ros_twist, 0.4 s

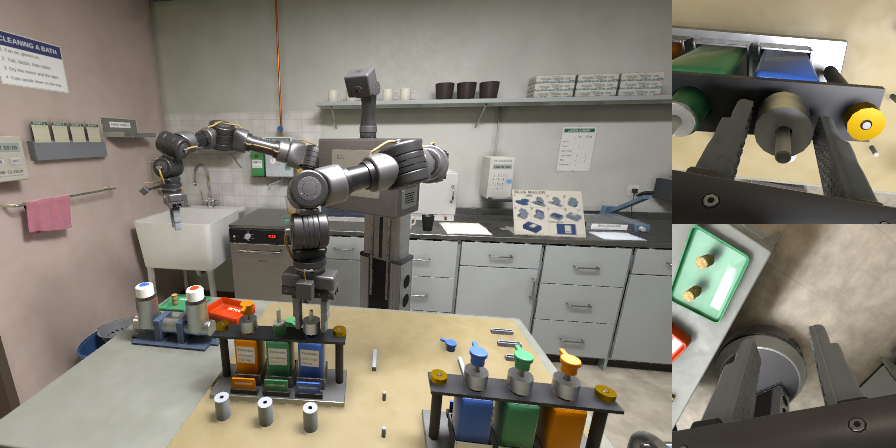R 578 -469 253, 0 1 -100, -25 -97 -1, 38. L 655 264 169, 0 0 -100, -43 90 0, 46. Base. Camera 1114 702 553, -75 -61 -25, -63 78 0

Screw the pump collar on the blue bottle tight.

right_twist: {linear: {x: 0.000, y: 0.000, z: 0.000}, angular: {x: 0.00, y: 0.00, z: 0.00}}
right_gripper: {position: 0.038}
left_twist: {linear: {x: 0.001, y: 0.000, z: 0.001}, angular: {x: 0.00, y: 0.00, z: 0.02}}
left_gripper: {position: 0.029}
cmd_vel: {linear: {x: 0.000, y: 0.000}, angular: {z: 0.000}}
